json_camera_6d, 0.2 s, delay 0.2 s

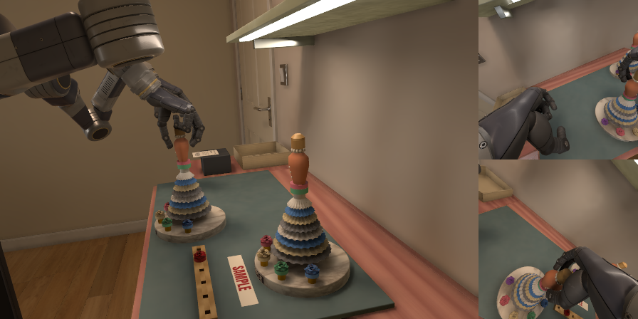R -140 -43 822, 7 96 27, 97 -13 19, 40, tips 17 17 125, 23 72 125, 6 72 125, -9 41 57, -22 40 52. L -200 -123 1023, 13 99 -7, -98 12 -16, 22, tips 17 -21 107, 17 -72 108, 6 -44 74, -10 -40 66, -21 -39 60. Base. Camera 1245, -7 -96 -27
{"right": {"position": [-0.140, -0.043, 0.822], "rotation": [-0.216, -0.253, 0.943, 0.974, -0.129, 0.188], "gripper": 0.040, "thumb": [0.017, 0.017, 0.125], "index": [0.023, 0.072, 0.125], "middle": [0.006, 0.072, 0.125], "ring": [-0.009, 0.041, 0.057], "little": [-0.022, 0.040, 0.052]}, "left": {"position": [-0.200, -0.123, 1.023], "rotation": [0.152, -0.091, -0.984, -0.980, 0.119, -0.162], "gripper": 0.022, "thumb": [0.017, -0.021, 0.107], "index": [0.017, -0.072, 0.108], "middle": [0.006, -0.044, 0.074], "ring": [-0.010, -0.040, 0.066], "little": [-0.021, -0.039, 0.060]}, "base": [0.000, 0.000, 0.000]}

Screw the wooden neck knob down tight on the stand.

{"right": {"position": [-0.141, -0.043, 0.822], "rotation": [-0.216, -0.253, 0.943, 0.974, -0.129, 0.189], "gripper": 0.061, "thumb": [0.016, 0.009, 0.125], "index": [0.023, 0.085, 0.125], "middle": [0.006, 0.085, 0.125], "ring": [-0.009, 0.041, 0.062], "little": [-0.021, 0.039, 0.057]}, "left": {"position": [-0.200, -0.123, 1.023], "rotation": [0.152, -0.091, -0.984, -0.980, 0.119, -0.162], "gripper": 0.022, "thumb": [0.016, -0.021, 0.107], "index": [0.016, -0.073, 0.108], "middle": [0.006, -0.044, 0.074], "ring": [-0.010, -0.040, 0.066], "little": [-0.021, -0.039, 0.060]}, "base": [0.000, 0.000, 0.000]}
